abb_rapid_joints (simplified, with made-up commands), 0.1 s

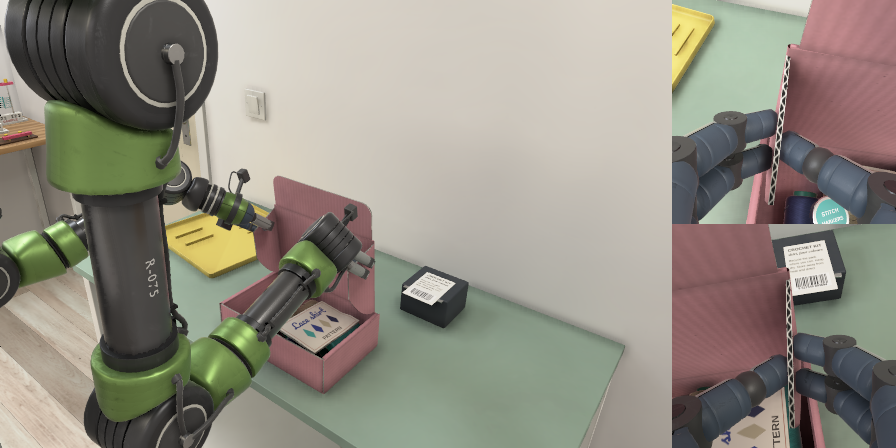R joints -5 -10 116 43 -59 73, 562 -120 1028, 76 1 -64, -3 -100 -5, 0, tips 0 -3 140, 12 12 146, -12 12 144. L joints -5 -12 117 42 -58 74, 558 128 1027, 77 2 -64, 7 -100 5, 0, tips 0 4 140, 12 -11 145, -12 -12 144. Torso joints 745. Base. Camera -152 -630 1553, 70 55 -45, 63 -78 2
T_ROB_R: MoveAbsJ [-5.4,-10.3,116.1,43.3,-59.2,72.5], v10, fine, tool0;
T_ROB_R: g_MoveTo 0.0;
T_ROB_R: Set_thumb [0.0,-3.2,140.3];
T_ROB_R: Set_index [11.5,11.9,145.5];
T_ROB_R: Set_middle [-11.5,11.7,144.1];
T_ROB_L: MoveAbsJ [-5.0,-11.6,117.1,42.2,-57.5,73.8], v10, fine, tool0;
T_ROB_L: g_MoveTo 0.0;
T_ROB_L: Set_thumb [0.0,3.5,140.1];
T_ROB_L: Set_index [11.5,-10.7,145.0];
T_ROB_L: Set_middle [-11.5,-11.8,144.2];
Set_torso [745.1];
Set_base [0.0,0.0,0.0];

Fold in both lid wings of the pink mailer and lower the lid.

T_ROB_R: MoveAbsJ [-6.3,-17.4,114.5,53.1,-46.3,56.4], v400, fine, tool0;
T_ROB_R: Set_thumb [0.0,8.5,134.2];
T_ROB_R: Set_index [11.5,-3.9,138.8];
T_ROB_R: Set_middle [-11.5,-0.3,139.2];
T_ROB_L: MoveAbsJ [-6.3,-18.7,115.3,52.0,-44.0,57.4], v400, fine, tool0;
T_ROB_L: Set_thumb [0.0,-7.3,134.6];
T_ROB_L: Set_index [11.5,3.3,139.0];
T_ROB_L: Set_middle [-11.5,0.8,139.2];
Set_base [0.0,-0.1,0.0];
